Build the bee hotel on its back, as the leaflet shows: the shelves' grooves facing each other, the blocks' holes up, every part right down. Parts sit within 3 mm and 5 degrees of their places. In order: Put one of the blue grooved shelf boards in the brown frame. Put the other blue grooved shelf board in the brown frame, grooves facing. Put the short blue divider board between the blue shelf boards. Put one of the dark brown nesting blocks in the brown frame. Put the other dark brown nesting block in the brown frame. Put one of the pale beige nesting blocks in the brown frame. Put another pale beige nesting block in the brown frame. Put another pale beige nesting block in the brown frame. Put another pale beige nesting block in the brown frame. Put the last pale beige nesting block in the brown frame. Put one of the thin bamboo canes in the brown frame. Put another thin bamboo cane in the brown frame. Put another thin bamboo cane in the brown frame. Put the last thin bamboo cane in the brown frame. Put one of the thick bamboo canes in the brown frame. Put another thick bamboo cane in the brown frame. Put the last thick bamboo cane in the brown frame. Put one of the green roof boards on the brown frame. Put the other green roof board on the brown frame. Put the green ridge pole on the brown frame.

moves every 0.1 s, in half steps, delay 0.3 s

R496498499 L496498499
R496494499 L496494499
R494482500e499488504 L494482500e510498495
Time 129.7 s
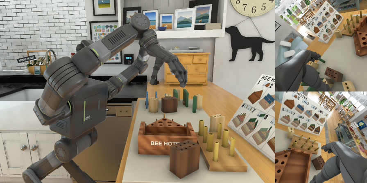C513 R526528415500600500590500456096t515488623i521606624m504606625r487607622l472604602e446518387 L538534520500600500410500544096t515512623i521394624m504394625r487393622l472396602e504530595

R493468502501500498500e496476505 L493468502e516490491
R493454502e493462508 L493456502499500497500e514478490
R494446500e496456511 L494446500e512470490
R494438498498500499500e497448516 L496438499e512460485
R496440499e495446515 L499438497e509456486
R498444499e493446514 L499444497e506456489
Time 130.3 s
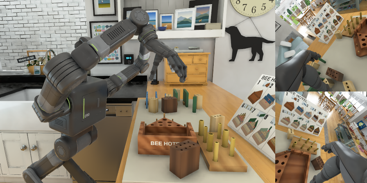C513 R526522415500600500590500456096t515488623i521606624m504606625r487607622l472604602e445511388 L537527521501600499410501544096t515512623i521394624m504394625r487393622l472396602e507526593

R499450497e494450511 L498448499e503458492
R499452497e495452509 L496452499e502460494
R498454499e495454507 L496452499e502460494
R498452499e495452507 L497452497e502458494
R496448499e495450509 L499448497e503456492
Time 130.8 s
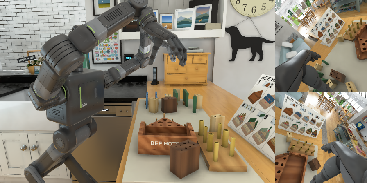C513 R525508415500600499590499456096t515488623i521606624m504606625r487607622l472604602e444498392 L537514521501600499410501544096t515512623i521394624m504394625r487393622l472396602e508516590

R497454497e495454507 L499452497e503460492
R499456497e498456506 L498454499e505464491
R499456497502500501500e498456506 L497456497e505462491
R499454497e498454506 L499454497502500501500e505462491
R497456497e499456504 L497454497e506464489
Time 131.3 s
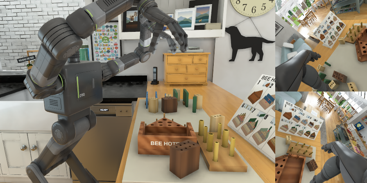C513 R526497415500600499590499456096t515488623i521606624m504606625r487607622l472604602e443487393 L537502521501600499410501544096t515512623i521394624m504394625r487393622l472396602e509506589

R497456497e499458504 L499456497e508468488
R497460497e499460502 L496460499e510472489
R498468499e499464497 L496466499e509476493
R498480499e499474496 L496478499500500500500e509488493
Re501488496 Le509500493
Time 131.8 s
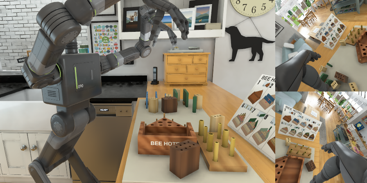C513 R526487415500600500590500456096t515488623i521606624m504606625r487607622l472604602e442477394 L538492521500600500410500544096t515512623i521394624m504394625r487393622l472396602e510498586

hold
L496496499
hold
hold
hold
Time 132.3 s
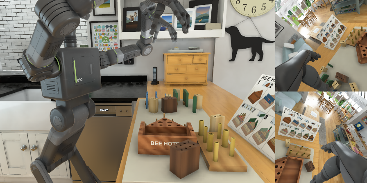C513 R527484415500600500590500456096t515488623i521606624m504606625r487607622l472604602e442474394 L538489520500600500410500544096t515512623i521394624m504394625r487393622l472396602e512497585

Lr500501500
Li501500500m501500500r500518501l500505503
Li502500500r500547490l503533506
Li502500500m502500500r502563461l507560489
Lr503545449l507558460
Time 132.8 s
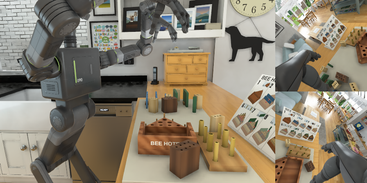C513 R526484415500600500590500456096t515488623i521606624m504606625r487607622l472604602e442474394 L538489521500600500410500544096t515512623i521394624m504394625r487398622l472397603e512497585

Lr502519457l502530455
Ll501505469
Lr500500494l501499491
R496496499 Lr500500498l501500496
R494482498
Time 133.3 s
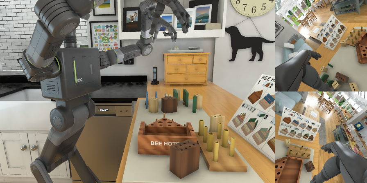C513 R526484415500600500590500456096t515488623i521606624m504606625r487607622l472604602e442474394 L538489521500600500410500544096t515512623i523394624m506394625r490460568l478461563e512497585

R492468493
R472466471500504500500 Ll500500499
R449476446500506500500
R431488420500508500500
R423494411500508500500
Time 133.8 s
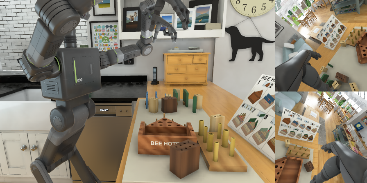C513 R525479413500600500590500456096t515488623i521606624m504606625r487607622l472604602e441472394 L538489521500600500410500544096t515512623i523394624m506394625r490460567l479461560e512497585

R422498409500510500500
R422498410500510500500
R423498411500510500500
R423498413499508502500
R423498413500508500500
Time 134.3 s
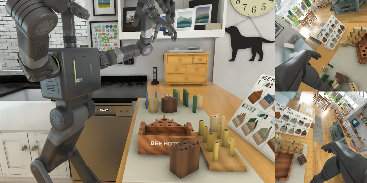C513 R508478393500600500586500449096t515488623i521606624m504606625r487607622l472604602e427475381 L538489520500600500410500544096t515512623i523394624m506394625r490460567l478461560e512497585

R423498413500508500500
R422506410500510500500
R423516411499510502500
R426534416500510500500
R430548422500508500500
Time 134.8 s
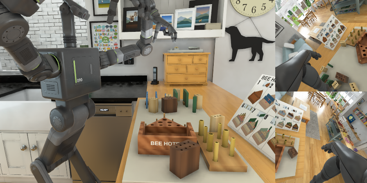C513 R488479369500600500581500442096t515488623i521606624m504606625r487607622l472604602e411480373 L538489520500600500410500544096t515512623i523394624m506394625r490460567l478461560e512497585

R438564429500508500500
R446574438499506502500
R458584451499506502500
R470586466
R483572483
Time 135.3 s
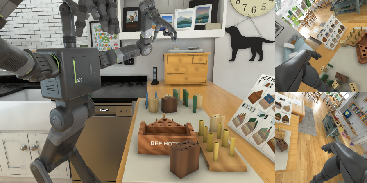C513 R475491353500600500578500437096t515488623i521606624m504606625r487607622l472604602e394492366 L538489520500600500410500544096t515512623i523394624m506394625r490460567l478461560e512497585

R491552495
R497526501
R499510502
hold
hold
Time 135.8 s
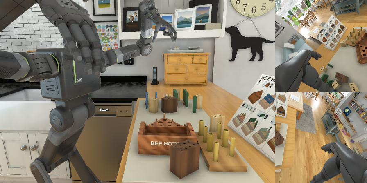C513 R470507348500600500577500436096t515488623i521606624m504606625r487607622l472604602e385501364 L537489520500600500410500544096t515512623i523394624m506394625r490460567l478461560e512497585

hold
hold
R499496502
hold
R499494504
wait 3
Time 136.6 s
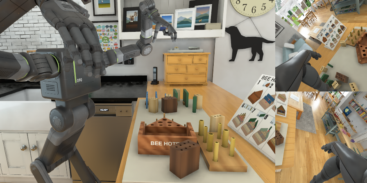C513 R470507348500600500577500436096t515488623i521606624m504606625r487607622l472604602e385501364 L538489520500600500410500544096t515512623i523394624m506394625r490460567l478461560e512497585

L498508506500506500500t500498501i501505501m500502500
L495520509500514500500t500493501i501511501m500508500e487510525
L491536514501526498500t500489501i500514501m500512500e476518544
L489548519503534499500t500488501i500512500m500512500e470528553
L488558521503540499500t500488500i500511500m500512500
R499498502 L487562523503540499500t500488500i500511500m500512500
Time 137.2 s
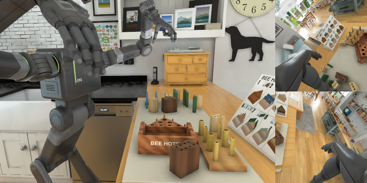C513 R470507348500600500577500436096t515488623i521606624m504606625r487607622l472604602e385501364 L537491521500600501413500549092t515508624i524403626m506399625r490460567l478461560e510499589

L486562521501542498500t500488500i500512500m500512500
L486562521501542498500t500488500i500512500m500512500
L486562521501544498500t500489500i500512500m500512500
L486562522501542498500t500490500i500506500m500512500
L486562522501542498500t500490500i500505500m500505500
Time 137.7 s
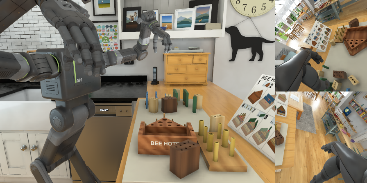C513 R470507348500600500577500436096t515488623i521606624m504606625r487607622l472604602e386501364 L534506526502600502434500575054t515489625i524422626m506418625r490460567l478461560e501508602

L487562523501542496500t500497500i500503500m500505500
L488560521501544496500t500496500
L488558521501542498500t500497499i500503499m500503499r500499499
L486554521501542498500t501489497i499506498m500506498r500500498l500499498
L486552521499542497500t500499500i500499500m501500500r500499500l501500500
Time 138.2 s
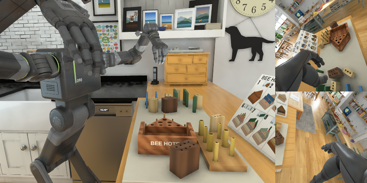C513 R470507348500600500577500436096t515488623i521606624m504606625r487607622l472604602e386501364 L531521531506600502465500594030t515476625i524432626m506431625r490460567l478461560e490513612

L488548521499544496500i500498501m500499501
L487542523499544496500r500500501l500500501
L487538523501544498500
L488534521501542498500
L488530521499542497500
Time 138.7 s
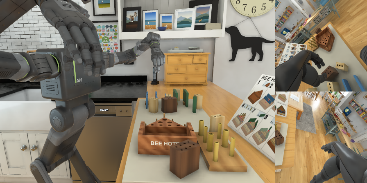C513 R470507348500600500577500436096t515488623i521606624m504606625r487607622l472604602e386501364 L528534536509600500500500600025t515473624i524433625m506433625r490459566l479461560e483514617

L488526521499542497500
L488524521499544497500
L486522521499544497500
L488522521499542497500
L488522521499542497500
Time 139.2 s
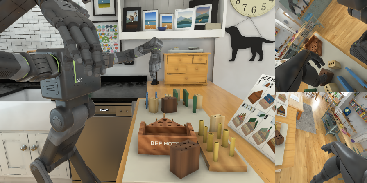C513 R470507348500600500577500436096t515488623i521606624m504606625r487607622l472604602e386501364 L525542541510599496535500594026t515474624i524433626m506433625r490460566l478461560e481514618

L488522521499542497500
L488522521499544497500
L488522521499544497500
L488522521499544497500
L488522521498542499500
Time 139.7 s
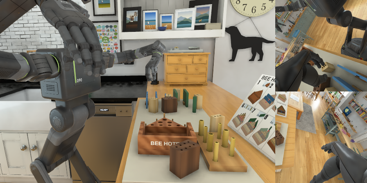C513 R470507348500600500577500436096t515488623i521606624m504606625r487607622l472604602e386501364 L522547546510599490566500576026t515474624i524433626m506433625r490460566l478461560e482514617

L488522521498542499500
L488522521498542499500
L488522521498542499500
L488522521496542499500
L490522522496544499500
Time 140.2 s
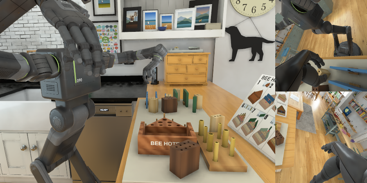C513 R470507348500600500577500436096t515488623i521606624m504606625r487607622l472604602e386501364 L519553551507599485588500547026t515474624i524433626m506433625r490460566l478461560e484515616

L488522521498544499500
L489524519498542499500
L489536519498538499500
L492550516498534499500
L494554511500524500500
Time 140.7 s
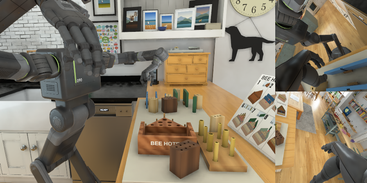C513 R470507348500600500577500436096t515488623i521606624m504606625r487607622l472604602e386501364 L516559556502598481599500513026t515474624i524433626m506433625r490460566l478461560e485516615

L496546505
L499528502500502500500
hold
hold
hold
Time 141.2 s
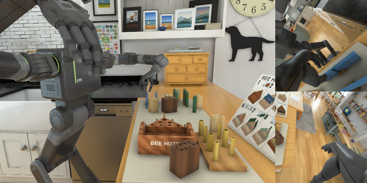C513 R470507348500600500577500436096t515488623i521606624m504606625r487607622l472604602e386501364 L515570559498598479600500493026t515474624i524433626m506433625r490460566l478461560e486517615

hold
hold
L500496500
hold
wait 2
L503510499
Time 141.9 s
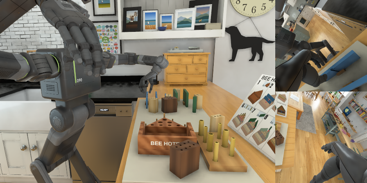C513 R470507348500600500577500436096t515488623i521606624m504606625r487607622l472604602e386501364 L515570559498598479600500493026t515474624i524433626m506433625r490460566l478461560e486517615

L504524499
L502536501
L502538501
L500536500
L500528500
L498516499
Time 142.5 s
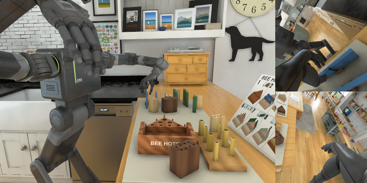C513 R470507348500600500577500436096t515488623i521606624m504606625r487607622l472604602e386501364 L515575559498598479600500493026t515474624i524433626m506433625r490460566l478461560e486518614

L500506500
hold
hold
hold
Lt502483499i498509500m498512499
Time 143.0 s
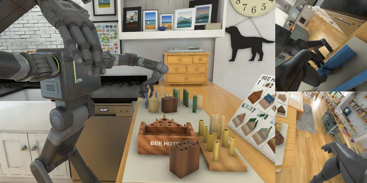C513 R470507348500600500577500436096t515488623i521606624m504606625r487607622l472604602e386501364 L515580559498598479600500493026t515474624i524433626m506433625r490460566l478461560e487519614

Lt502481498i498511499m498513498
Li498512498m499513497
Lt501489497i499511497m500511495
Lt502483495i498514496m501515493
Lt502476491i498515495m501516492
Lt503469486m501516490
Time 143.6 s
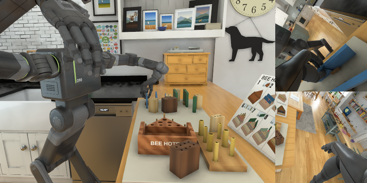C513 R470507348500600500577500436096t515488623i521606624m504606625r487607622l472604602e386501364 L515580559498598479600500493006t516463625i522442625m504443625r490460566l478461560e487519614

Lt504463482i499513494m501517489
Lt503461480
Lt503460479
hold
hold
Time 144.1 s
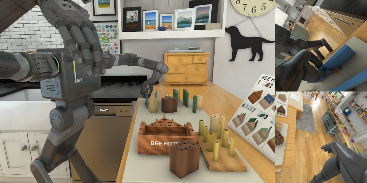C513 R470507348500600500577500436096t515488623i521606624m504606625r487607622l472604602e386501364 L515580559499598479600500493004t516463625i519443625m504444624r490460566l478461560e487519614

L498480499
L498456499
L499424497
L498402493
L501396475500492500500
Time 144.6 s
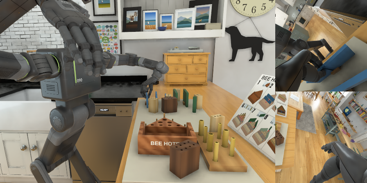C513 R470507348500600500577500436096t515488623i521606624m504606625r487607622l472604602e386501364 L515577559498598479600500492004t515462625i519443625m504444624r490460566l478461560e487519614

L506402449500484500500t495493497m501507498
L509434414500476500500t494490495m501510496e547506470
L513466392500470500500t494486493m501514494
L514490378500466500500t496477490m501515491
L513498375498462499500t498468486m502516490
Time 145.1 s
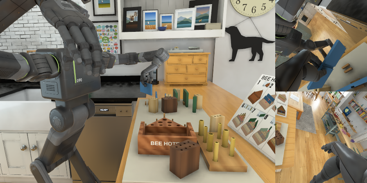C513 R470507348500600500577500436096t515488623i521606624m504606625r487607622l472604602e386501364 L516555550501598479600499501004t517464625i519443625m504447624r490460566l478461560e491518611

L513500375498462499500t499462482m502515489
L512498377498464499500
L512498377498464499500
L512500377497464497500e549506435
Re493496502 L512500377497462497500
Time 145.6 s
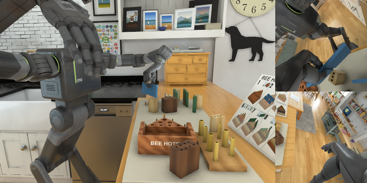C513 R470507348500600500577500436096t515488623i521606624m504606625r487607622l472604602e385501364 L520554521507598481595499530003t516464625i519445625m505447623r490460566l478461560e505522598

L513500375497462497500
L512498377498464499500
L512500377498464499500
L513500375497462497500
L513500375497462497500
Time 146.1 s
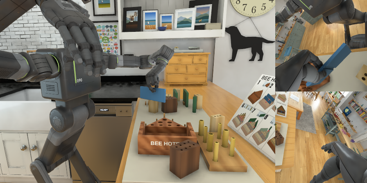C513 R470507348500600500577500436096t515488623i521606624m504606625r487607622l472604602e385500365 L523554491513598484582499557003t516464625i519444625m505447623r490460566l478461560e516523581

L513500375499464497500
L514500378499464497500e521488399
L512502377499464497500e515482404
L514502378498462495500e509484397
L513506379497464497500e502492393
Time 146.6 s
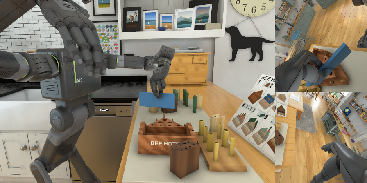C513 R470507348500600500577500436096t515488623i521606624m504606625r487607622l472604602e385500365 L526554461518598489561498579003t516464625i519444625m505447623r490460566l478461560e523523558

L513506379497464497500e495488388
L512510383499464497500e488486390
L513508392499468497500
L510510419499476497500
L507514450499484497500
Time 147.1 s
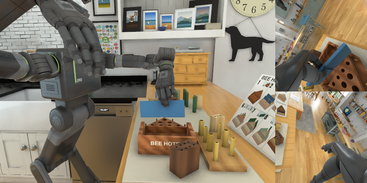C513 R470507348500600500577500436096t515488623i521606624m504606625r487607622l472604602e385500365 L530556429522597496532497595003t516464625i519444625m505447623r490460566l478461560e524519532

L504510478
hold
hold
hold
hold
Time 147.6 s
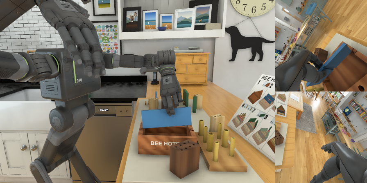C513 R470507348500600500577500436096t515488623i521606624m504606625r487607622l472604602e385500365 L531558419523597497523497597003t516464625i519444625m505447623r490460566l478461560e521519520

hold
hold
hold
L500498506
hold
